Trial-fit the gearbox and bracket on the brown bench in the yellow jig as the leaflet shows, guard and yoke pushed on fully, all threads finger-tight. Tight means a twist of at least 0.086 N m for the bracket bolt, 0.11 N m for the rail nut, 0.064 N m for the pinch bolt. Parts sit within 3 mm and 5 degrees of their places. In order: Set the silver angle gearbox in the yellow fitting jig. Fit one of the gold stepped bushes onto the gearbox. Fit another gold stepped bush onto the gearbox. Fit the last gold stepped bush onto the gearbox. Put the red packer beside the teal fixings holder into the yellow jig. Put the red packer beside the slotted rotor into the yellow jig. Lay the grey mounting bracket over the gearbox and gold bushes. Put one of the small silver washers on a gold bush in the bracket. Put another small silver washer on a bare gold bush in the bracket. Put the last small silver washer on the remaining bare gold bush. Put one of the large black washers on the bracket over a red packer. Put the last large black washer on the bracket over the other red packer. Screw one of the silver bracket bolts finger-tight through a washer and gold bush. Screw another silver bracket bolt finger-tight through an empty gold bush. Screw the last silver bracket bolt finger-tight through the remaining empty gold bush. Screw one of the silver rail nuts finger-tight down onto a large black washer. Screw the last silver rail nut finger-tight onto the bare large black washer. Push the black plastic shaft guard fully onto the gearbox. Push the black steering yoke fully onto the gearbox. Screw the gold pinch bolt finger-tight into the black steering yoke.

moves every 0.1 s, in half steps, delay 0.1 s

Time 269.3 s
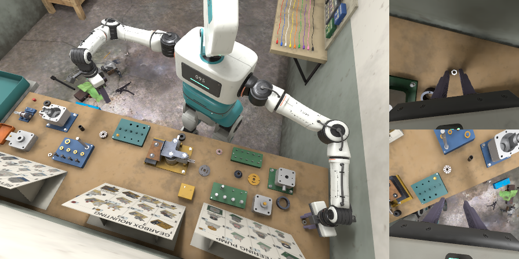C562 R394724410500600500432500574060e402680480 L638772273500600500512500401031e639682344

L500504500
hold
L500500500500498500469
L500500500
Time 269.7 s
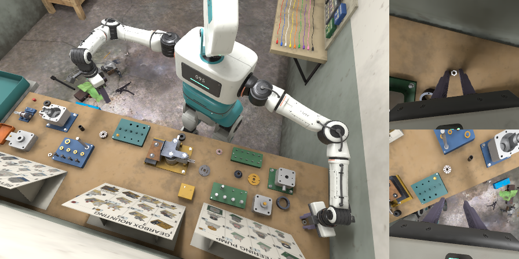C562 R394724410500600500432500574060e402680480 L638773273500600500512500401031e639682344

hold
hold
hold
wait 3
L500482500
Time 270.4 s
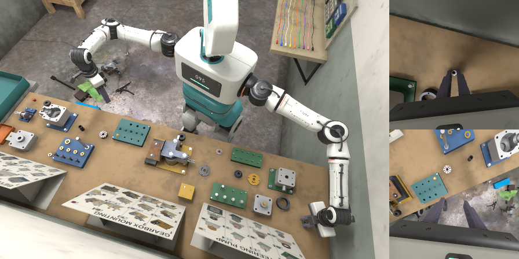C562 R394724410500600500432500574060e402680480 L638773273500600500512500401016e639682344

L500460500
L500430500
L500402500
L500384500
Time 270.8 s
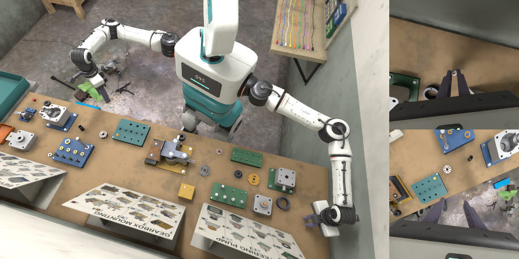C562 R394724410500600500432500574060e402680480 L638765273500600500512500401016e640681346

L496380500500502500500
L485392502
L465410505502504499500
L431444511502510499500
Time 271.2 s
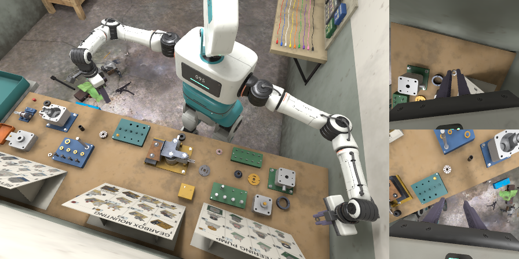C562 R394724410500600500432500574060e402680480 L636740273499600499512499401016e641680348

L401474515502512499500
L385494523502514499500
L379500529501516502500
L379502536501516502500
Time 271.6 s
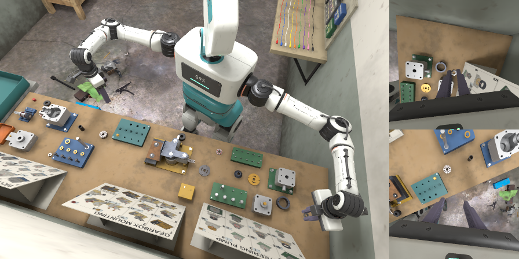C562 R394724410500600500432500574060e402680480 L617732276501600499503499400016e640680346

L380500543501516502500
L383500548502518503500
L384502549502518503500
L384502549501516502500
